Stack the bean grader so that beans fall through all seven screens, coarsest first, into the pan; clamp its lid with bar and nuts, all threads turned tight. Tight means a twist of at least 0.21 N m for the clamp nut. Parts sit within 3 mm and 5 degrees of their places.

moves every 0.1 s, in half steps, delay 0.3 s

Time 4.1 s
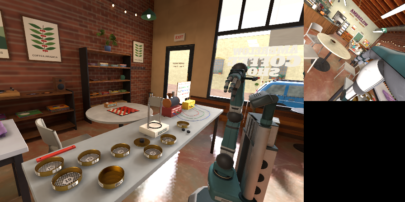C513 R597523413471588462438452437096t515488623i521606624m504606625e652572481

hold
Rt500499499i500502499
Rt500492497i500509496m500505498
Rt499485492i500517490m500512493
Rt501480487i500522484m500520486
Rt501482486m500515488
Rt499490491i500511490m500510491
Rt499496494i500505494m500507494
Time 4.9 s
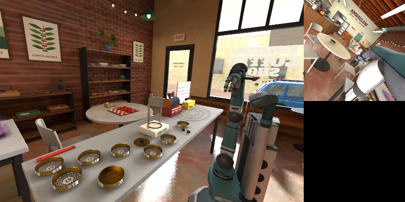C513 R597523413471588462438452437096t515478619i521615620m504614621e652572481

hold
hold
R500498500
R500494500e500494500
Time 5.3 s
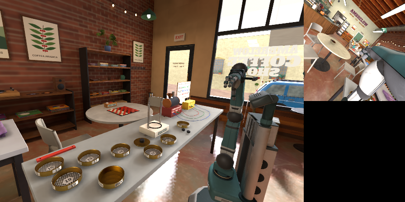C513 R597523413471588462438452437096t515465607i521629608m504627610e652572481

R500486500e502486501
R500478500e502478501
R500472500e502472501
R500468500e502466501
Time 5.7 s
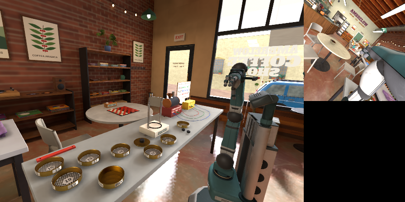C513 R597522413471588462438452437096t515464606i521629607m504630608e651571481

R500460500e502460501
R500454500e498456499
R500448500e493454491
R500446500e489454487
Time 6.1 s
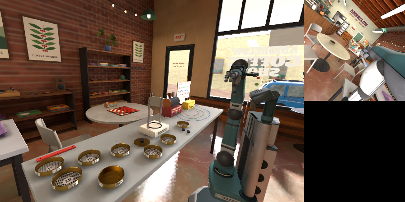C513 R597516413471588462438452437096t515464606i521629607m504630608e651564481

R500450500e492456490
R500456500e498456499
R500458500e502458504
R500458500e502456504
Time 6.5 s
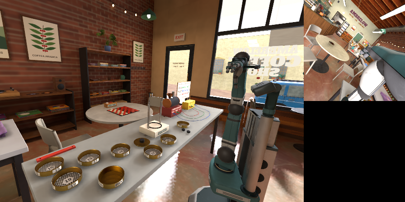C513 R597507413471588462438452437096t515464606i521629607m504630608e650557479

R500456500e502456501
R500456500e500456500
R500454500e498456499
R500456500e502456501
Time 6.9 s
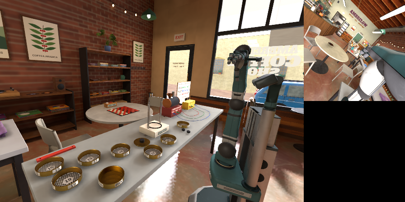C513 R597497413471588462438452437096t515464606i521629607m504630608e650548479

R500456500e502456501
R500458500e502456501
R500454500e498456499
R502456501e500456500
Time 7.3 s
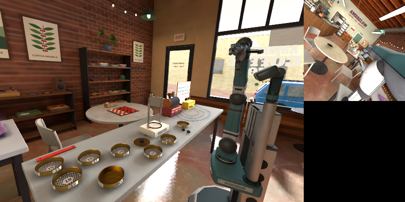C513 R597487413471588462438452437096t515464606i521629607m504630608e650536479

R500456500e502458501
R500458500e502458504
R500454500e500456500
R499456502e500456500
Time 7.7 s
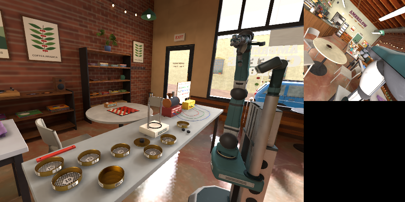C513 R597479413471588462438452437096t515464606i521629607m504630608e650529479

R500458500e502458501
R500458500e502458504
R502454501e500456500
R500456500e500456500
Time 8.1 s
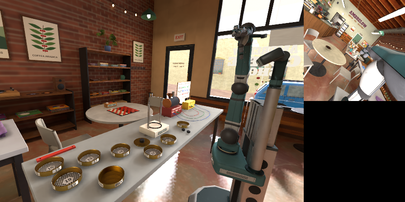C513 R597470413471588462438452437096t515464606i521629607m504630608e650520479

R500456500e498456499
R500458500e502456501
R500456500e500456500
R500454500e498456499
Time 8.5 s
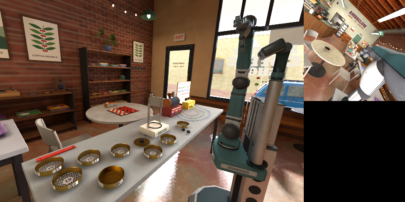C513 R597460413471588462438452437096t515464606i521629607m504630608e650509479

R500454500e498456499
R500456500e502456501
R500456500e500456500
R500456500e502456501
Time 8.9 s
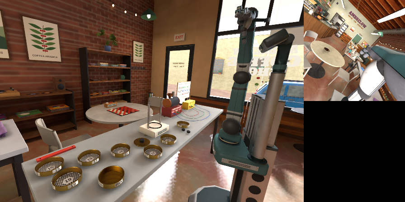C513 R597450413471588462438452437096t515464606i521629607m504630608e650500479

R500456500e502456501
R500456500e500456500
R500458500e502458501
R500458500e502458501
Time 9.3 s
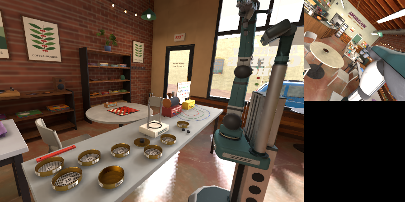C513 R597441413471588462438452437096t515464606i521629607m504630608e650490479

R499456502e500456500
R501456503e502456501
R500462500e507458509
R500468500e514460515
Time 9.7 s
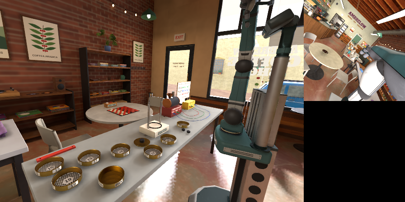C513 R597434413471588462438452437096t515464606i521629607m504630608e650484479

R502474501e510468511
R500482500e502480504
R500490500e498490499
hold
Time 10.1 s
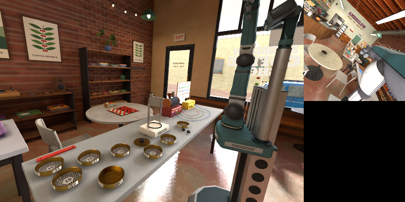C513 R597425413471588462438452437096t515464606i521629607m504630608e652473481

hold
hold
hold
R472510481501502498500
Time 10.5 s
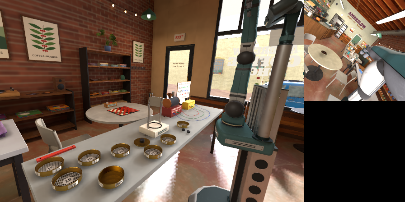C513 R597423413471588462438452437096t515464606i521629607m504630608e652472481

R443524462504506498500
R420536443505508496500
R413538439505506496500
R410540440506506497500
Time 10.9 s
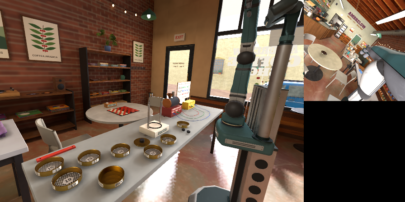C513 R594424411471588463437453438096t515464606i521629607m504630608e650472479

R408544443506506497500
R405550444506508494500
R405552449505508496500
R406556454505508496500
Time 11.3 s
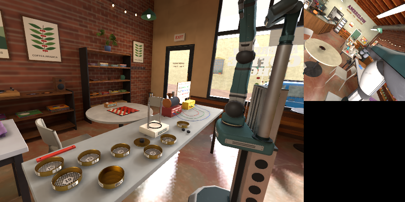C513 R578432400472590468434457439096t515464606i521629607m504630608e645471473

R408560460505508496500
R408562462505506496500
R409564465505506496500
R410568468505506496500
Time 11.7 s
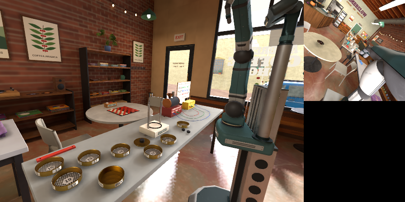C513 R557444388474593473428463441096t515464606i521629607m504630608e633471462

R411572470505506496500
R412574476505506496500
R413578481505506496500
R416580485505508496500
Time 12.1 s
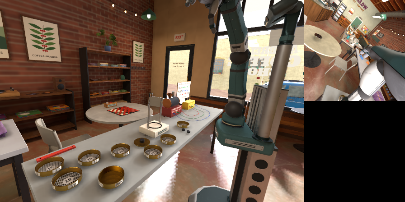C513 R538458381477595478424468443096t515464606i521629607m504630608e623473454

R415582487503508495500
R418584489504506498500
R421586493505506496500
R425588497505506496500
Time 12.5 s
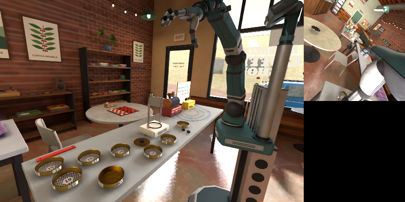C513 R523473377479596482421473445096t515464606i521629607m504630608e615476450

R426590500503506495500
R428594504503506495500
R431596506503506495500
R432596509503506495500
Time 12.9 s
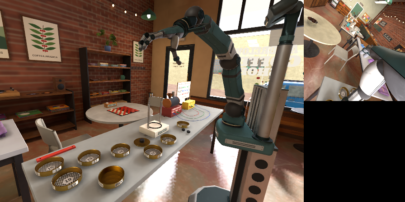C513 R506491375482597486418477448096t515464606i521629607m504630608e605481445

R436596511503506495500
R438600515503506495500
R442600519503506495500
R446602521503506495500
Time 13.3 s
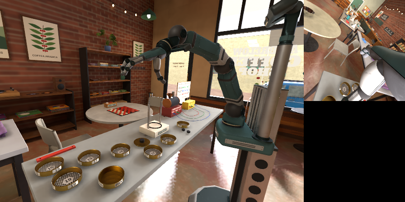C513 R492510376485598490414482451096t515464606i521629607m504630608e596488442

R449602523503506495500
R451604524503506495500
R453604525502506497500
R457606530502506497500
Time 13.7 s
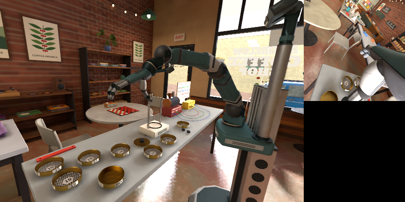C513 R479534380490599493411488455096t515464606i521629607m504630608e585497440

R461606530503506495500
R466606534503506495500
R470608536503506495500
R473608538503504495500
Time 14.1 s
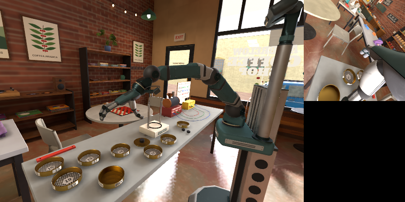C513 R471553384493600495409491459096t515464606i521629607m504630608e579504440

R473608538503504495500
R475610534502504497500
R480612530501504498500
R487612522500504500500
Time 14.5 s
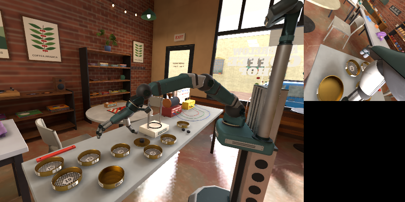C513 R464576391497600498407496462096t515464606i521629607m504630608e572513440

R495612513498502503500
R500598504
R501576503
R501544503
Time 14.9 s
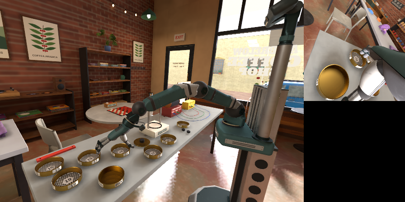C513 R460599397499600499406499465096t515464606i521629607m504630608e566523441

hold
hold
R500498500
hold
